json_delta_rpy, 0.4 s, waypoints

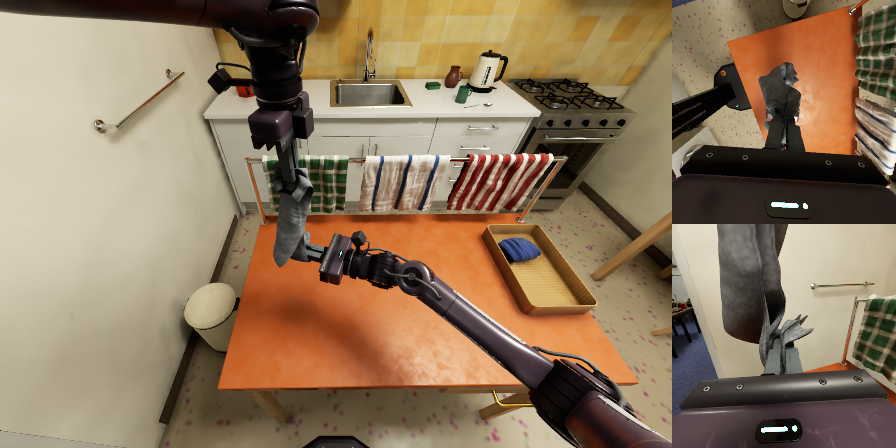R 535 90 1106, 31 95 0, 95 -31 5, 4. L 527 79 1333, 0 -1 -100, 95 -31 1, 6. Base. Head 0 46. Camera 137 -1 1605, 69 0 -72, 0 -100 0

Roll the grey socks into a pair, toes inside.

{"right": {"position": {"x": -0.4, "y": -0.3, "z": 3.7}, "rotation": {"roll": -2.1, "pitch": -6.8, "yaw": 0.1}, "grip": 0.06}, "left": {"position": {"x": -0.4, "y": 0.0, "z": 0.9}, "rotation": {"roll": 0.2, "pitch": 0.1, "yaw": -0.5}, "grip": 0.00}}
